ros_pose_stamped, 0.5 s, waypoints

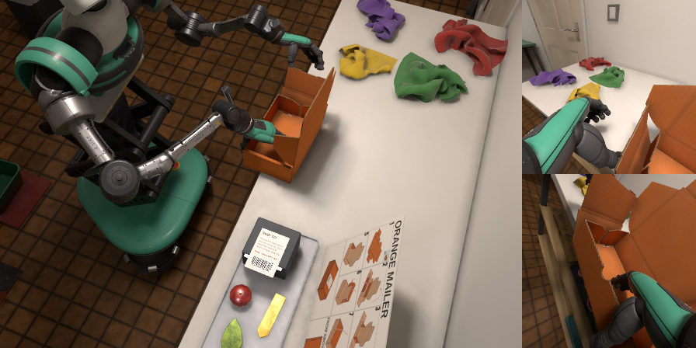R 524 -23 819, 0 -7 -100, 84 55 -4, 96, tips 16 -8 123, 21 106 124, 3 108 125, -12 107 122, -28 104 102. L 583 227 915, 47 -42 -78, -68 -73 -1, 72, tips 16 -5 125, 21 -92 125, 4 -92 125, -12 -92 122, -28 -94 107. Base. Camera 819 -864 2073, -18 51 -84, 94 34 0
right_pose: {position: {x: 0.5239, y: -0.0228, z: 0.8187}, orientation: {x: 0.475, y: 0.879, z: -0.030, w: 0.015}}
right_gripper: {position: 0.0960}
right_thumb: {thumb_x: 0.0156, thumb_y: -0.0077, thumb_z: 0.1230}
right_index: {index_x: 0.0210, index_y: 0.1058, index_z: 0.1242}
right_middle: {middle_x: 0.0035, middle_y: 0.1077, middle_z: 0.1251}
right_ring: {ring_x: -0.0124, ring_y: 0.1071, ring_z: 0.1218}
right_little: {little_x: -0.0285, little_y: 0.1045, little_z: 0.1022}
left_pose: {position: {x: 0.5825, y: 0.2269, z: 0.9148}, orientation: {x: 0.877, y: -0.347, z: 0.312, w: 0.117}}
left_gripper: {position: 0.0720}
left_thumb: {thumb_x: 0.0155, thumb_y: -0.0047, thumb_z: 0.1250}
left_index: {index_x: 0.0213, index_y: -0.0918, index_z: 0.1251}
left_middle: {middle_x: 0.0039, middle_y: -0.0917, middle_z: 0.1254}
left_ring: {ring_x: -0.0124, ring_y: -0.0923, ring_z: 0.1215}
left_little: {little_x: -0.0279, little_y: -0.0939, little_z: 0.1074}
base: {forward: 0.0000, left: 0.0000, turn_left: 0.000}

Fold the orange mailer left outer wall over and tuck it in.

right_pose: {position: {x: 0.5210, y: -0.0263, z: 0.8027}, orientation: {x: 0.474, y: 0.879, z: -0.056, w: -0.006}}
right_thumb: {thumb_x: 0.0154, thumb_y: -0.0066, thumb_z: 0.1232}
right_index: {index_x: 0.0209, index_y: 0.1058, index_z: 0.1243}
right_middle: {middle_x: 0.0055, middle_y: 0.1022, middle_z: 0.1277}
right_ring: {ring_x: -0.0124, ring_y: 0.1065, ring_z: 0.1218}
right_little: {little_x: -0.0285, little_y: 0.1047, little_z: 0.1023}
left_pose: {position: {x: 0.5981, y: 0.1779, z: 0.9077}, orientation: {x: 0.904, y: -0.238, z: 0.252, w: 0.248}}
left_gripper: {position: 0.0756}
left_thumb: {thumb_x: 0.0165, thumb_y: -0.0016, thumb_z: 0.1244}
left_index: {index_x: 0.0208, index_y: -0.0918, index_z: 0.1254}
left_middle: {middle_x: 0.0040, middle_y: -0.0922, middle_z: 0.1253}
left_ring: {ring_x: -0.0124, ring_y: -0.0924, ring_z: 0.1215}
left_little: {little_x: -0.0279, little_y: -0.0947, little_z: 0.1072}
base: {forward: -0.0002, left: -0.0001, turn_left: 0.000}
